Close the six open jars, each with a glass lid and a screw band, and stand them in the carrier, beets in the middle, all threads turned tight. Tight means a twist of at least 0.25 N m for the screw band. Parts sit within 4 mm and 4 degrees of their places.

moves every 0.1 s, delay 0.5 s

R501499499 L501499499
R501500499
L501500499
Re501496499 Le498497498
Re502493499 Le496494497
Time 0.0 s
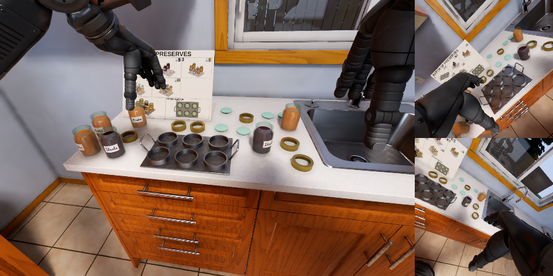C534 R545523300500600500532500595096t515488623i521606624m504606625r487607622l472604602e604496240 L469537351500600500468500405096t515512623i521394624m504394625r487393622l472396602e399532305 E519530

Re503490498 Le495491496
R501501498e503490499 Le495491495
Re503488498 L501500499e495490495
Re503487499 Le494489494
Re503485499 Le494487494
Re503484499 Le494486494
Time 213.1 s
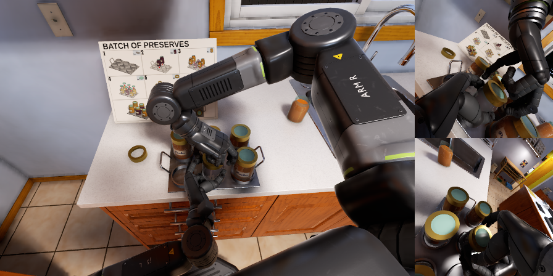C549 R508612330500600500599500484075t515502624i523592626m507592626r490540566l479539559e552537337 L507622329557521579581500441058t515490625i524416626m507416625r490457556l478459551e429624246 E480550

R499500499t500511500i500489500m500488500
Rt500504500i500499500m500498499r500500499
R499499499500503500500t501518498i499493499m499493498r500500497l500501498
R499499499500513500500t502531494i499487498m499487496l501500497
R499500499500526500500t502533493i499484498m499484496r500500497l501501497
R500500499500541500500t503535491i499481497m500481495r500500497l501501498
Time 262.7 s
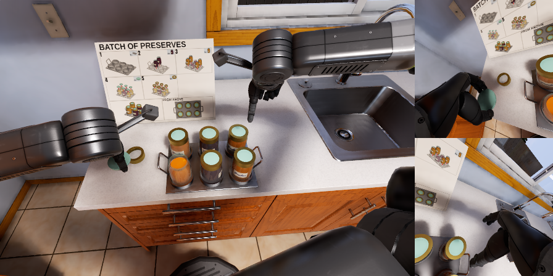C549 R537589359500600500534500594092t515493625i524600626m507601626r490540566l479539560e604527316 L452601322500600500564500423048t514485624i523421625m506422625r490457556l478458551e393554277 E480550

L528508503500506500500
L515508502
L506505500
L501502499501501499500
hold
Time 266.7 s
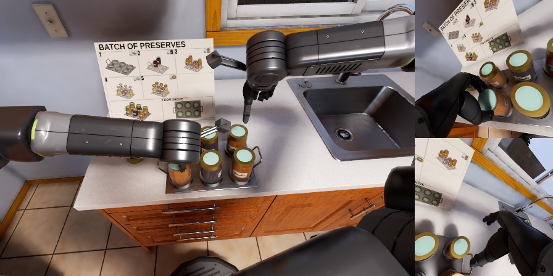C549 R530590358500600500526501596092t515493625i524600626m507601626r490540566l479539560e600526319 L482611327500600499550500413051t515487625i524421626m506421626r490457556l478458551e418548293 E480550

R450508494500480501500e469502514 L497503497510490487500t500515499i499486500m500484499r500502507l501502506
R451508493500480501500e469502512 L498503496510489486500t500509500i500490500m500490500l501501504
R451507493500480501500 L498503496511489487500t500504500i500496500m500496500r500501503
R451507493501480500500 L498504496511489487500r500500502l500500502e492515494
R451507494501480500500 L498504496512490488500r500500502
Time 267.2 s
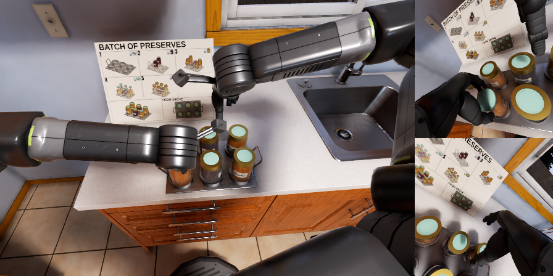C549 R507594356501600500494500600092t515493625i524600626m507601626r490540566l479539560e584525327 L482613327510599507557500418068t515495625i524412626m506412626r490459558l478459553e415551291 E480550

R452508494500480500500 L498504496512490488500r500500502l500500502
R452508494500481501500e466506506 L498505496512489489500r500500502
R451509494500481501500 L499505496513489489500l501500501
R452510494500481501500 L500505497514489490500e502529494
R453513494500480501500 L500505497514489490500e501537490
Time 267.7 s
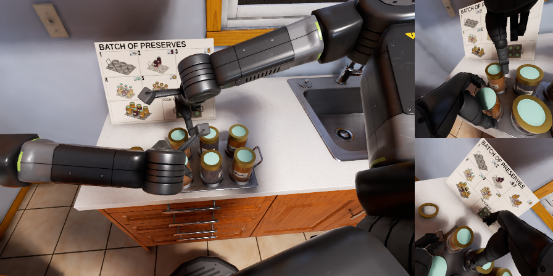C549 R485598353501600500463500593092t515493625i524600626m507601626r490540566l479539560e572526332 L482614327527593526570500428086t515504625i524403626m506403626r490460564l478461558e410558289 E480550

R455517494501480501500 L500505497514489491500e503541488
R458522494501480500500 L500505496515489491500e505541486
R464530495500480500500 L500505496515489492500e507540485
R469535496500480501500 L501506496515489492500e509538484
R479538498500481501500 L501505497516489493500e511536484
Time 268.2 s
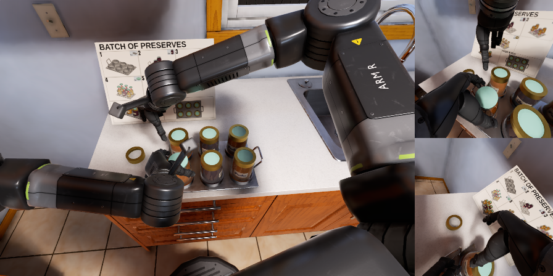C549 R459604351500600500432501573092t515493625i524600626m507601626r490540566l479539560e551531335 L482617327536577553583500444086t515504625i524403626m506403626r490460566l479461559e409572285 E480550

R488537499501483501500 L502506497516489493500e513535483
R496530499500487501500 L502506497516490494500e514535481
R499521499500491501500 L502505498516489495500e515537477
R500510499 L502505498517489495500e517539472
R501503499 L501505497516490496500e518538468
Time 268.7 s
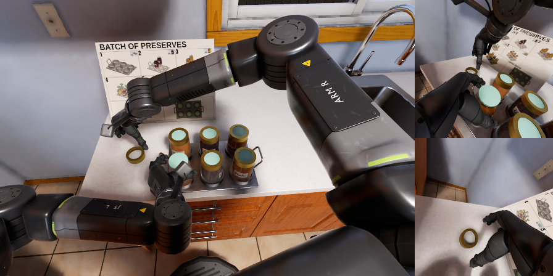C549 R442620349500600500411501546092t515493625i524600626m507601626r490540566l479539560e537543335 L482619326533555577592500460086t515504625i524403626m506403626r490460566l479461559e414592278 E480550

R501500499 L501505497513492497500e515531471
L500504498509495498500e512522476
L500502499505497499500e507511487
hold
hold
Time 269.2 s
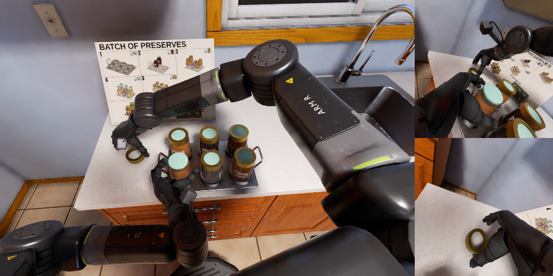C549 R440629349500600500406500533092t515493625i524600626m507601626r490540566l479539560e535549335 L482621326522529593597500477086t515504625i524403626m506403626r490460566l479461559e421609266 E480550

hold
hold
L501499499
R501498499
hold
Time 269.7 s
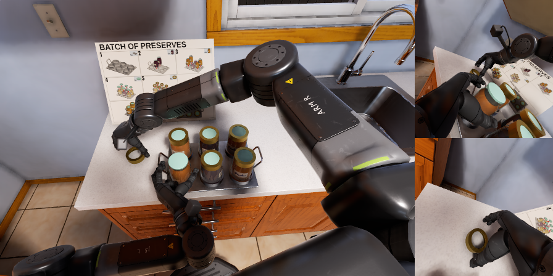C549 R440629349500600500406500534092t515493625i524600626m507601626r490540566l479539560e535550335 L482622326517521596598500482086t515504625i524403626m506403626r490460566l479461559e425616259 E480550

L501499499
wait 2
R500507500500500499500t500502500i500498500m500498500 L501499499t500498500i500501500m500502500e501503497
R500514501t500508500i500493500m500493500 Lt500493500i500507500m500508500e502504494
R501517500t500511500i500489500m500489500 Lt500489500i500511500m500511500
R500511500t500510500i500490500m500489500 Lt500490500i500510500m500511500
R500507499t500510500i500490500m500489500 Lt500490500i500510500m500512500
Rt500510500i500490500m500488500 Lt500490500i500510500m500511500
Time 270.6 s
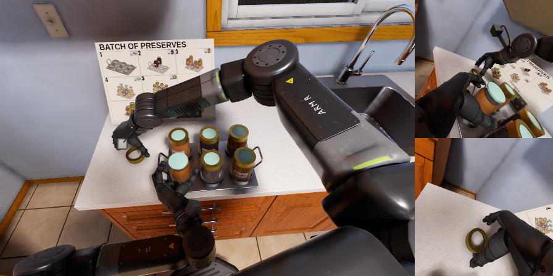C549 R440629349500600500406500534092t515493625i524600626m507601626r490540566l479539560e535550335 L482622326517521596598500482086t515504625i524403626m506403626r490460566l479461559e425616260 E480550

Rt500510500i500490500m500488500 Lt500501500i500499500m500501500
Rt500498500i500499500m500494500 Lt500487499i499503499m500505498r500500498l500500499
Rt501510499i500497499m500496498r500500499l500500499 Lt501473497i499509499m500511497r500500497l500500497
R501498499t502525497i499491499m499491497r500500497l500500497 Lt502464493i499515498m500516495
R501491499t502537493i499485498m499486496l501500497 Lt502466494i499515499m499517496r500500497l501500497
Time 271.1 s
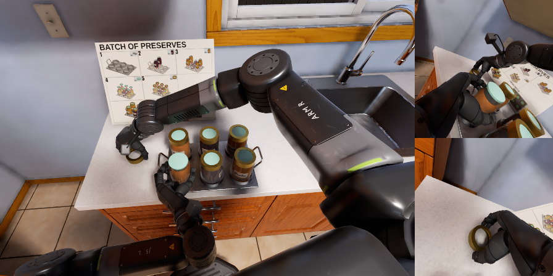C549 R440636349501600500406501534059t515509625i523584626m507584626r490540566l479539560e534554335 L482622326517521596598500483061t515493625i524416626m506417626r490460566l479461559e426617258 E480550

R501484498500499500500t502534493m499485496r500500497 Lt503464492i499519498m499520495r500500497
R506477496501496500500t502535491i499480497m500481495r500500497l501501497 Ll501499498
R513476492500492500500 Lr500500497l500499498
R520476490500487500500t502535492r500500497l500500498 Ll500500498
R522477488500483500500i498481497r500500497l500500498 Lr500499497l500500498
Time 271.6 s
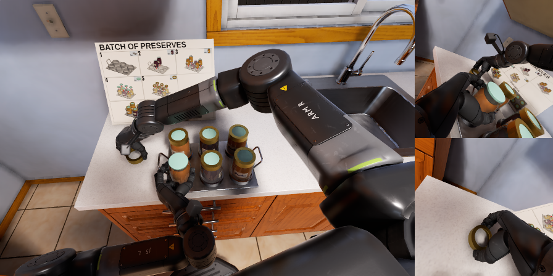C549 R440635349501600500406501534055t515511625i524582625m506581625r490540564l479539558e534553335 L482622326517521596598500482059t515490624i524416625m506416625r490460563l479461556e426617258 E480550

R523478488500481500500
R523479487499480500500r500501497l500501498
R523480487499480500500 Lr500499498l500499499
R523481487500480500500e525500500
R523481487500481500500t504535492r499501499l500501499
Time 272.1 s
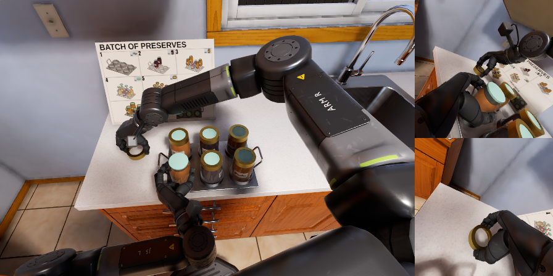C549 R447624346500600501402500518054t514511624i524581626m507580625r491540560l479539554e543547337 L482622326517521596598500482059t515491624i524417625m506417625r490460559l479460553e425617258 E480550

R523480487500481499500 Lr500499499l500499499
R524481486500480499500
R524481486500480500500r500501499l500501499
R524483486499480500500
R525483486500481499500
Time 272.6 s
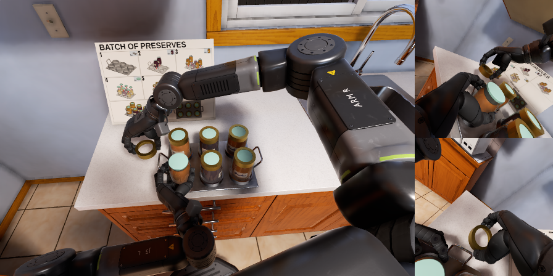C549 R458614340500600500401500485054t514511624i524581625m507580625r490541557l479541552e556547338 L482622326517521596598500482059t515491624i524417625m506417625r490458557l478459552e425617258 E480550

R525484486500481499500e514497498 Le500500500
R525486486500481499500e513497498
R525491486499481500500e513499497
R524497486499482500500e512504498
R517505490500487499500e506505499
